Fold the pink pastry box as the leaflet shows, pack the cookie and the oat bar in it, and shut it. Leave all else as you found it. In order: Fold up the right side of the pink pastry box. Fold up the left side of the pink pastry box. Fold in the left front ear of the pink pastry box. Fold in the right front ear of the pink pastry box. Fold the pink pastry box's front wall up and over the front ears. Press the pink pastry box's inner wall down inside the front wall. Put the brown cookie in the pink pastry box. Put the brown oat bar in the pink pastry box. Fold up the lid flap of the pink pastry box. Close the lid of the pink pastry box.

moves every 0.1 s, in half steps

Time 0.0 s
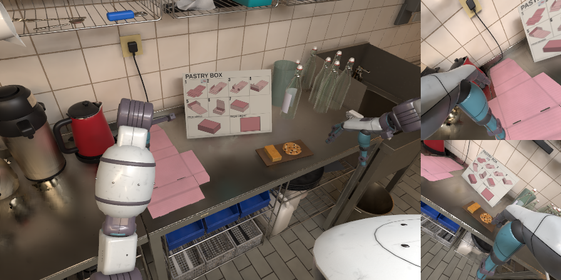C540 R626653426499600500450499587119t521487652i530630654m506630655e661515332 L443652418500600500550500413119t521514652i530370654m506370654e446673310

hold
B504503498
B515510494
B529518489
B540524486
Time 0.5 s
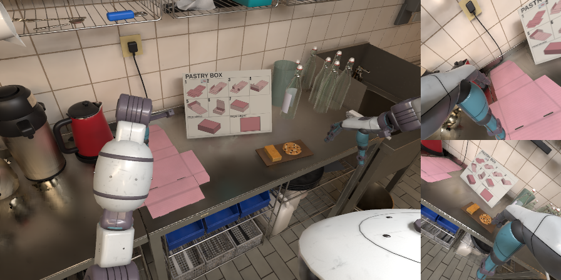C540 R624653428499600501452499588119t521487652i530630654m506630655e657515333 L441651424499600500548501412119t521514652i530370654m506370654e442673315

B542525486
B536522488
B522513492
hold
hold
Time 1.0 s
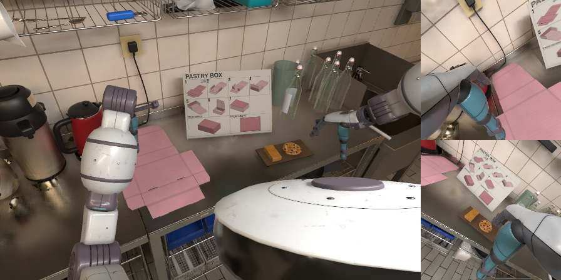C540 R614653435500600500454500589119t521487652i530630654m506630655e645515339 L431653436500600499546499411119t521514652i530370654m506370654e429673328

hold
hold
hold
hold
hold
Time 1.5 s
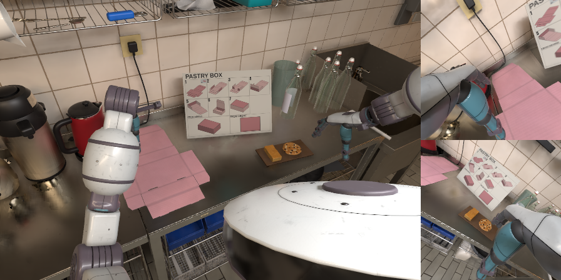C540 R615653435499600500454500589119t521487652i530630654m506630655e646515338 L432653435500600499546499411119t521514652i530370654m506370654e430673327

hold
hold
hold
hold
hold
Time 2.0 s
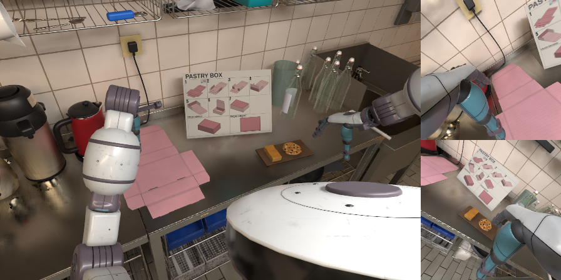C540 R615653435499600500454499589119t521487652i530630654m506630655e646515338 L432652435500600500546500411119t521514652i530370654m506370654e430673327

R502500500
R506498501502500500500
R510498501504502502500
R510500503
R512500503504502502500
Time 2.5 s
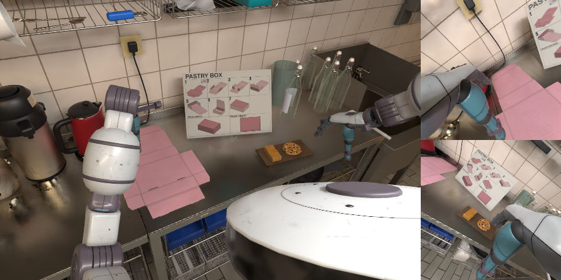C540 R617653435498600502455497589119t521487652i530630654m506630655e649517337 L433652435500600500546500411119t521514652i530370654m506370654e430673327

R514500505504502502500
R516500503506502505500
R520502504506502505500
R520504504506502505500e544524484
R522504506508504505500e544526482
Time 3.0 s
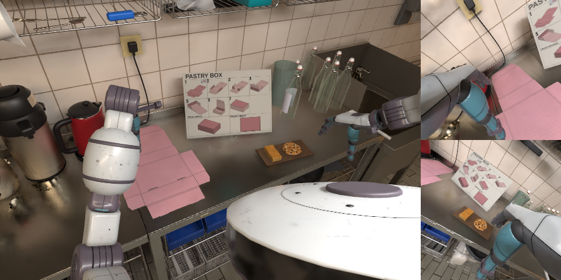C540 R621653436495600507457492590119t521487652i530630654m506630655e658521333 L433652435500600500546500411119t521514652i530370654m506370654e430673327

R520506506508504505500e550532480
R518510504507504507500e554538479
R518512506507502507500e556544479
R518516504505502507500e558550479
R514516505505502507500e560554479
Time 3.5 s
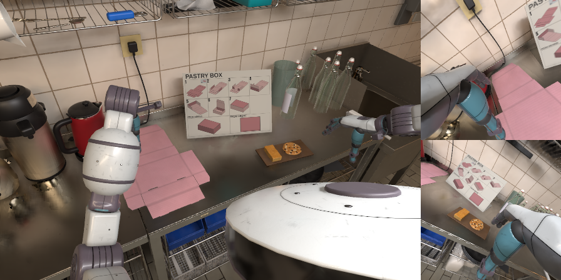C540 R626656438490599513460484590119t521486652i530630654m506630655e671531328 L432652435500600500546500411119t521514652i530370654m506370654e430673327

R510520505507502507500e562558481
R506524505507502507500
R500528504505500507500
R493530505505500507500
R487532507503498506500e551578496
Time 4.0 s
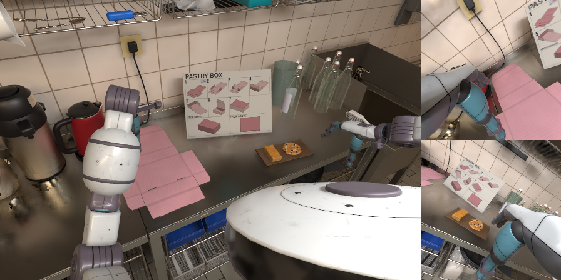C540 R626662439484597518462477590119t521486652i530630654m506630655e685547325 L432652435500600500546500411119t521514652i530370654m506370654e430673327

R479534508503496506500e548582500
R473534508503496506500e544584504
R463534509503494506500e541590508
R455534508503492506500e537592513
R447534509503490506500e530592521
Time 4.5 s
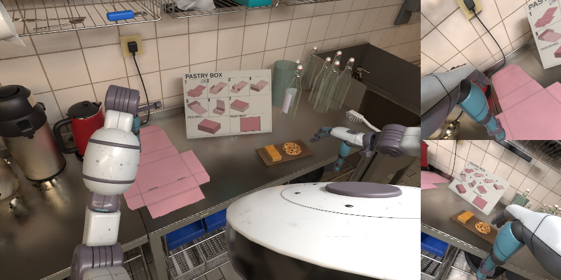C540 R618671441477595520459472587119t521486652i530630654m506630655e696569326 L432652435500600500546500411119t521514652i530370654m506370654e430673327

R439530511501488506500e524592526
R431528510501486506500e515590533
R423526509504484504500e511588535
R415520507504482504500e504586541
R409516506504480502500e500582544
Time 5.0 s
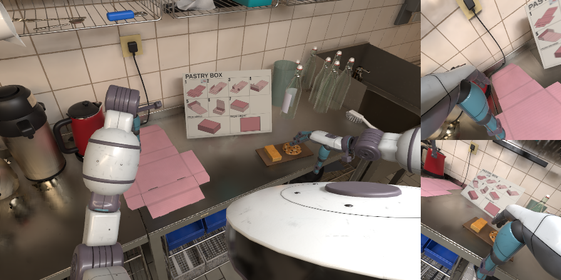C540 R598677443471594518449469580119t521487652i530630654m506630655e700591335 L432652435500600500546500411119t521514652i530370654m506370654e430673327

R403510504504478502500e491574551
R399506503506478503500e485568555
R396500501506476503500e479562560
R394496497506474501500e474558562
R392486494508472501500e468548565
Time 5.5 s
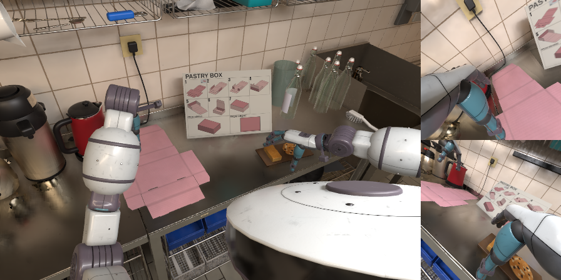C540 R573678444467593516434465566119t521486652i530630654m506630655e696608349 L432652435500600500546500411119t521514652i530370654m506370654e430672327

R393490489506472499500
R393482489508472499500
R395482483508472499500e458532567
R397478479508470497500e454522566
R400478475506470497500e452510566
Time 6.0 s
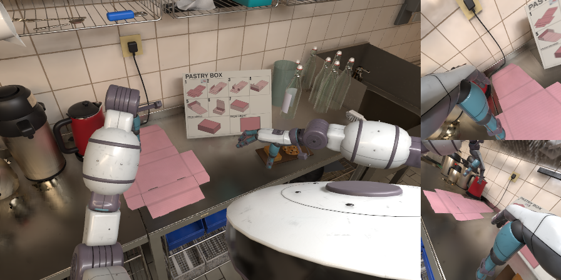C540 R549674440465593514420463547119t521487652i530630654m506630655e686617365 L432652435500600500546500411119t521514652i530370654m506370654e430672327

R404482471504472496500e450508564
R408484468502472496500e451504560
R415486464503472494500e449500558
R421488461503474492500e447492556
R427490459501476492500e445488553
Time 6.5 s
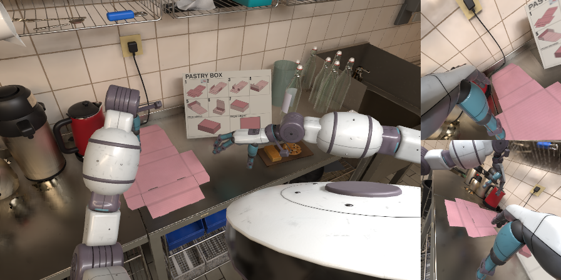C540 R524670431468594508409467523119t521486652i530630654m506630655e673617381 L432652435500600499546500411119t521514652i530370654m506370654e430673327

R431490458499476492500e447482550
R439492461499476492500e448482546
R445494461499476492500e450478542
R453494462499478492500e453482536
R457492462499480492500e457478532
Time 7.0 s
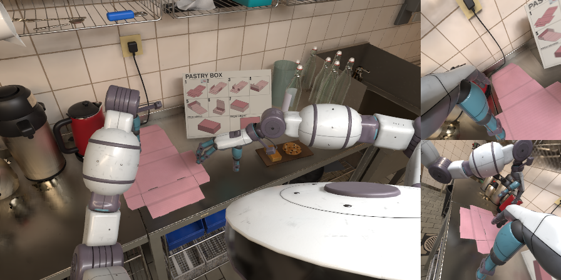C540 R510668421473596502404473505119t521487652i530630654m506630655e659612392 L432652435500600499546500411119t521514652i530370654m506370654e430673328

R463492465499482492500e459476529
R469498469499484492500e464478525
R474494476501486492500e466478521
R478498476501488492500e466480519
R482496480501490494500e477482514
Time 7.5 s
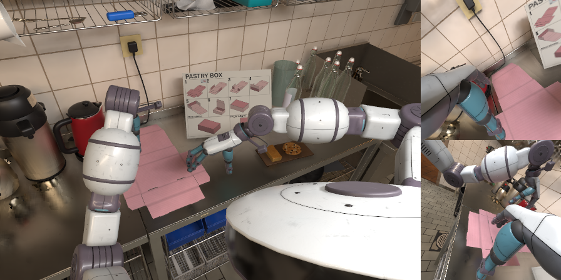C540 R503667413480598499402480492119t521487652i530630654m506630655e650607398 L432652435500600499546500411119t521514652i530370654m506370654e430673327

R485496483500492496500e481484510
R491500485498492496500e485490509
R493498489e485488507
R494498495500496498500e490492505
R496498498
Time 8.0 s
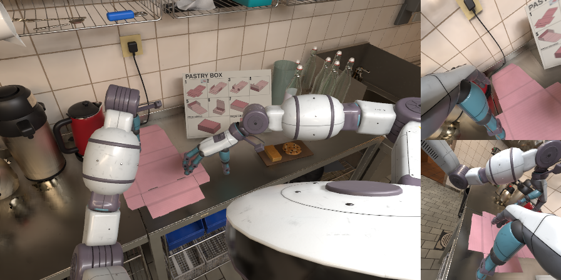C540 R501666411482598498402482488119t521486652i530630654m506630655e646604400 L432652435500600500546500411119t521514652i530370654m506370654e430672327

hold
hold
hold
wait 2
L502496502500502502500
L506490505502508504500e488490497
